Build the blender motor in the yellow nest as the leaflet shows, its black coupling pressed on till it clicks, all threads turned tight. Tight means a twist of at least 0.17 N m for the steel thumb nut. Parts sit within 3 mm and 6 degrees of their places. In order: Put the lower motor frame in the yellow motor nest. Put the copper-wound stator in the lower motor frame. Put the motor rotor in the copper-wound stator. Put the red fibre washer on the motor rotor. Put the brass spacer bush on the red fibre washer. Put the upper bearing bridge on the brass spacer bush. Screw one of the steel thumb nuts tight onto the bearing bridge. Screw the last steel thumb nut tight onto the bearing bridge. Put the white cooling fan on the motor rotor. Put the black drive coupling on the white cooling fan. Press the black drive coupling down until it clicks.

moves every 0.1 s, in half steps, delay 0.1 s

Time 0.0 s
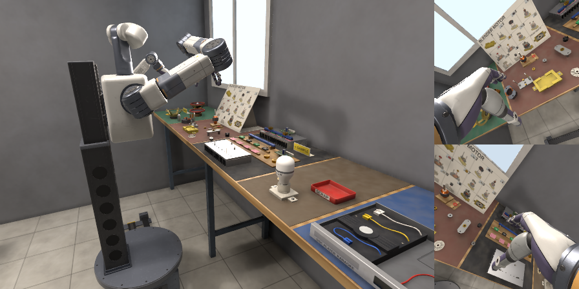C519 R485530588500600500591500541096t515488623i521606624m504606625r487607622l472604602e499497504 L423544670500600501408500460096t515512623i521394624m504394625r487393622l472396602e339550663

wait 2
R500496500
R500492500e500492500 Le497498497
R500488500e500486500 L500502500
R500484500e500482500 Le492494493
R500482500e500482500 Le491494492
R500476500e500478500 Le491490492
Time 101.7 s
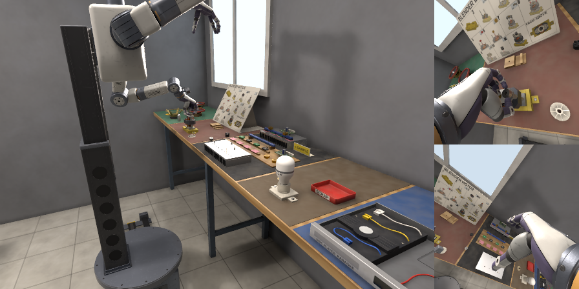C519 R485467588500600500591500541096t515488623i521606624m504606625r487607622l472604602e499434504 L455582645500600502432501427012t518472606i519434609m506456570r490459562l479459555e356548624

Lt500490497i501511497
Lt498491497i501510497
Li502509496
Lt498491496i503509496
Lt497490496
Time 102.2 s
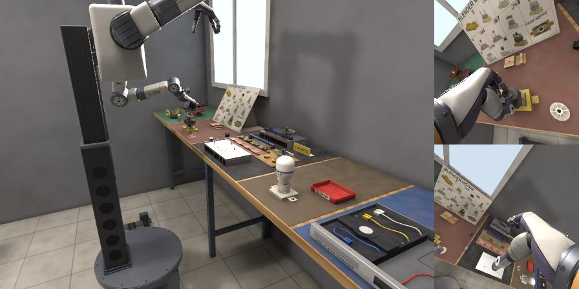C519 R485467587500600500591500541096t515488623i521606624m504606625r487607622l472604602e499434504 L455582645500600502432501427008t518470607i518438609m506456570r490459562l479459555e356548624

Lt497490496i503510496
Lt497489496i503510496
Lt498488496
Lt499488496i501511496
Lt500488496
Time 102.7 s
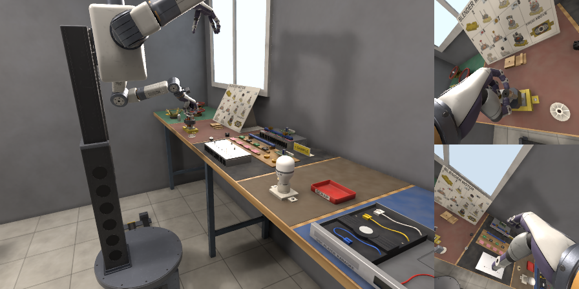C519 R485467587500600500591500541096t515488623i521606624m504606625r487607622l472604602e499434504 L455582645500600502432501427006t511469607i525439609m506456570r490459562l479459555e356548624

Lt497498499i503501499
Lt496501499i502497499
Lt497502500i502496500
Lt501503500i499496500
Lt507504500i494495500
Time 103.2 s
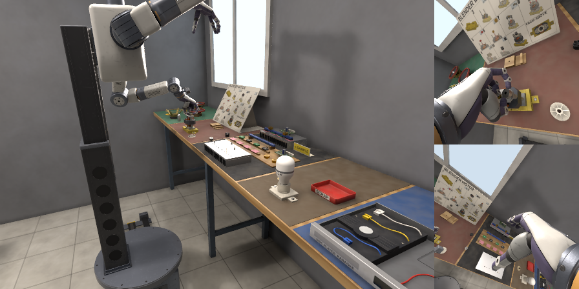C519 R485467588500600500591500541096t515488623i521606624m504606625r487607622l472604602e499434504 L455582645500600502432501427005t505468606i530439608m506456570r490459562l479459555e356548624

Lt512504500i489496500
Lt512503500i490497500
Lt507499499i494502499
Lt502494498i498507498
Lt501490497i501511497
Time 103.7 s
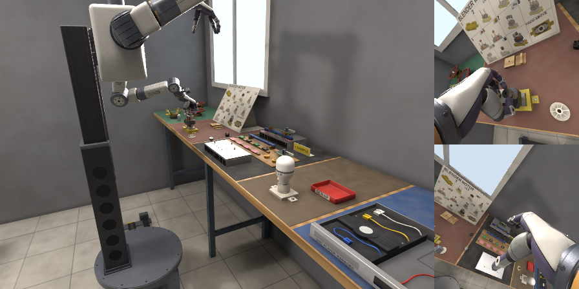C519 R485467588500600500591500541096t515488623i521606624m504606625r487607622l472604602e499434504 L455582645500600502432501427012t519472606i518434608m506456570r490459562l479459555e356548624

Lt499490497i502510497
Lt498491497
hold
Lt497491496i502510496
Lt497490496i503510496
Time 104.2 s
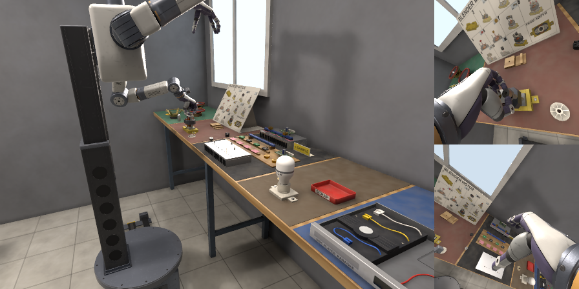C519 R485467587500600500591500541096t515488623i521606624m504606625r487607622l472604602e499434504 L455582645500600502432501427008t518470606i519438609m506456570r490459562l479459555e356548624

Lt497489496i503510496
Lt498489496i503510496
Lt499488496i501510496
Lt500488496i500510496
Lt497497500i502502500
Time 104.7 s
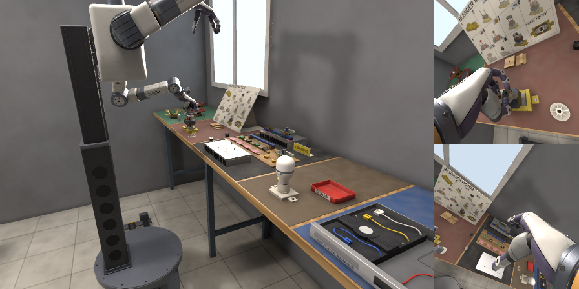C519 R485467587500600500591500541096t515488623i521606624m504606625r487607622l472604602e499434504 L455582645500600502432501427005t511468607i526440609m506456570r490459562l479459555e356548624

Lt496500500i502499500
Lt496502499i502497500
Lt499503500i501496500
Lt505503500i496495500
Lt511504500i491495500
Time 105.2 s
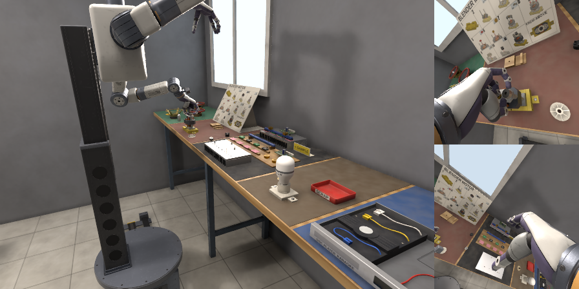C519 R485467588500600500591500541096t515488623i521606624m504606625r487607622l472604602e499434504 L455582645500600502432501427006t505468606i530439609m506456570r490459562l479459555e356548624

Lt513503500i489496500
Lt509501499i492500499
Lt504496499i496505499
Lt501492498i500510498
Lt500490497i501511497
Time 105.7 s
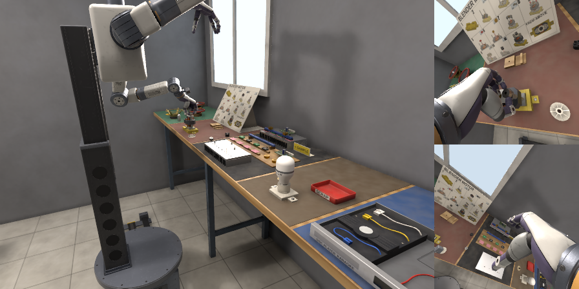C519 R485467588500600500591500541096t515488623i521606624m504606625r487607622l472604602e499434504 L455582645500600502432501427011t519471606i518435608m506456570r490459562l479459555e356548624

Lt498491497
Li502509496
Lt497491497i503509496
Li504510496
Lt497490496
Lt497489496i502511496
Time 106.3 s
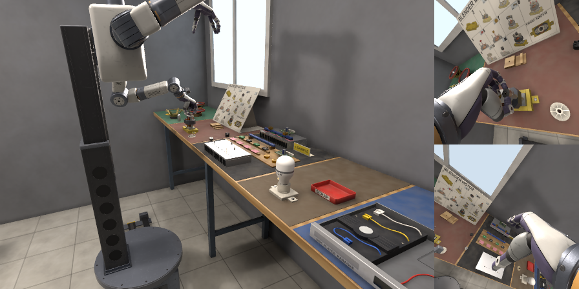C519 R485467588500600500591500541096t515488623i521606624m504606625r487607622l472604602e499434504 L455582645500600502432501427007t516469607i521438609m506456570r490459562l479459555e356548624

Lt497488496i501511496
Lt499488496i501511495
Lt501488496
Lt498499499i503500499
Lt497502500i502497500
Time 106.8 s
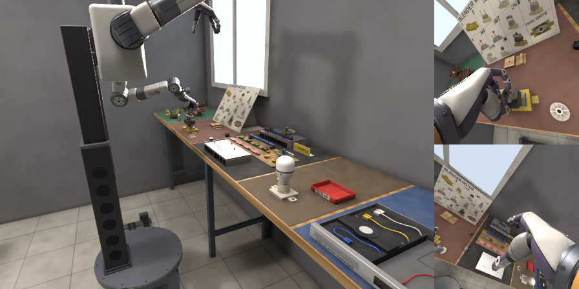C519 R485467587500600500591500541096t515488623i521606624m504606625r487607622l472604602e499434504 L455582645500600502432501427003t508466607i528442609m506456570r490459562l479459555e356548624

Lt498503500i502496500
Lt502503500i498495500
Lt508504500i493495500
Lt512504500i488496500
Lt511502500
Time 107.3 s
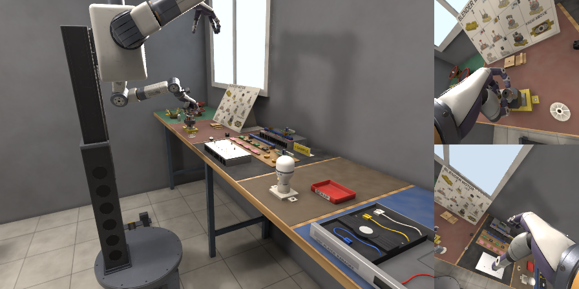C519 R485467588500600500591500541096t515488623i521606624m504606625r487607622l472604602e499434504 L455582645500600502432501427009t509470606i527435609m506456570r490459562l479459555e356548624

Lt507498499i495503499
Lt502493498i499508498
Lt500490497i501511497
Lt498491497i501510497
Lt498491497i502509497
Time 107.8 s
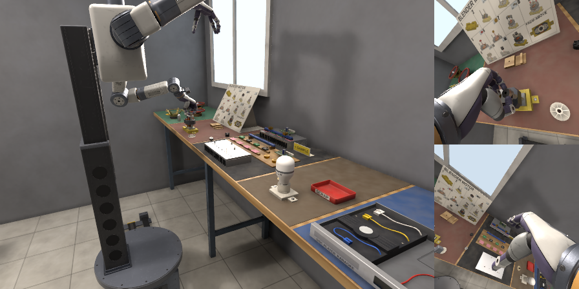C519 R485467588500600500591500541096t515488623i521606624m504606625r487607622l472604602e499434504 L455582645500600502432501427008t519470606i518438608m506456570r490459562l479459555e356548624

hold
L500502500t497491496i503509496
Lt497490496i504510496
Lt497489496
Lt497488496i502511496
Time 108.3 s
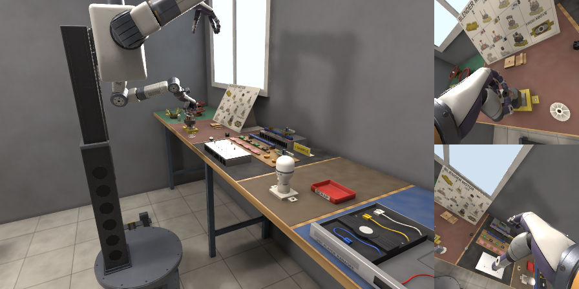C519 R485467588500600500591500541096t515488623i521606624m504606625r487607622l472604602e499434504 L455582645500600502432501427007t515469607i521438609m506456570r490459562l479459555e356548624

Li500511496
Lt500488496
Lt498498500i503502500
Lt497501500i503498500
Lt497502500i503497500
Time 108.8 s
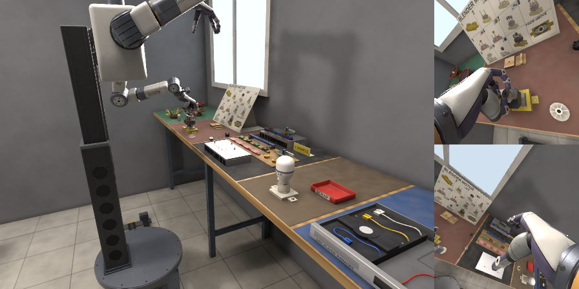C519 R485467587500600500591500541096t515488623i521606624m504606625r487607622l472604602e499434504 L455582644500600502432501427003t508466607i528441609m506456570r490459562l479459555e356548624

Lt500503499i500496499
Lt506503499i495495499
Lt511504500i490495500
Lt512503500i489497500
Lt508500500i493501500
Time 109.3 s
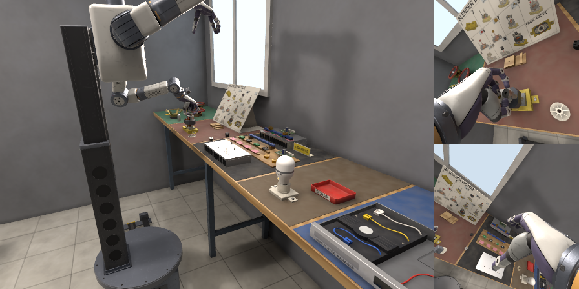C519 R485467588500600500591500541096t515488623i521606624m504606625r487607622l472604602e499434504 L455582645500600502432501427011t512471606i525434608m506456570r490459562l479459555e356548624

Lt504495499i498506499
Lt501491498i501511498
Lt500490497i501511497
Lt498491497
Li502509496
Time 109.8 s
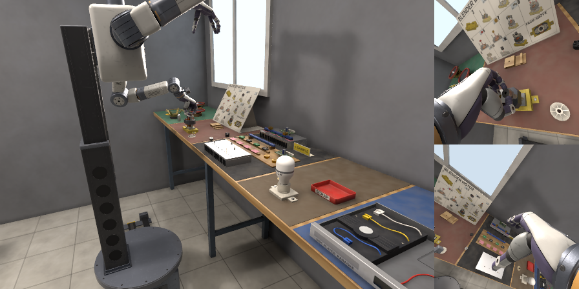C519 R485467588500600500591500541096t515488623i521606624m504606625r487607622l472604602e499434504 L455582645500600502432501427008t519470607i518438609m506456570r490459562l479459555e356548624

Lt497491496i503509495
Lt497490496i504510495
Lt496490496
Lt497489496i503510496
Lt497488496i501511496
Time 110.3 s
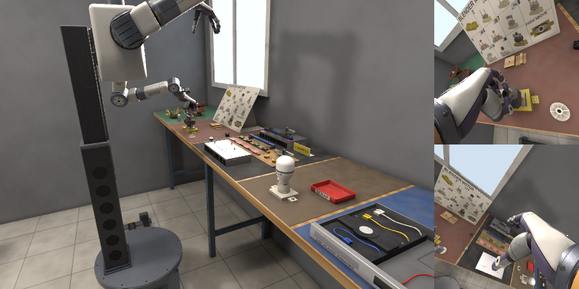C519 R485467588500600500591500541096t515488623i521606624m504606625r487607622l472604602e499434504 L455582645500600502432501427007t515469607i522438609m506456570r490459562l479459555e356548624

Lt499488496i500511496
hold
Lt497500499i502500499
Lt496502499i503497499
Lt498503500
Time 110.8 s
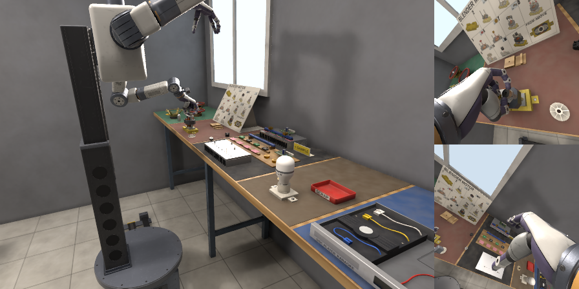C519 R485467587500600500591500541096t515488623i521606624m504606625r487607622l472604602e499434504 L455582644500600502432501427003t507466607i528441609m506456570r490459562l479459555e356548624

Lt504503500i498495500
Lt510504500i492495500
Lt512503500i488496501
Lt510501500i491499500
Lt505497499i495504499
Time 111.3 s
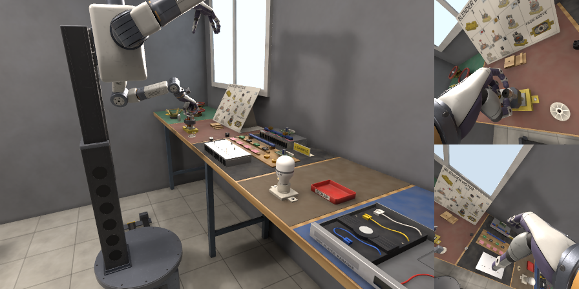C519 R485467588500600500591500541096t515488623i521606624m504606625r487607622l472604602e499434504 L455582645500600502432501427012t515472606i522434609m506456570r490459562l479459555e356548624

Lt502493498i500509497
Lt500490497i501511497
Lt498491497i502510497
hold
Lt497491496
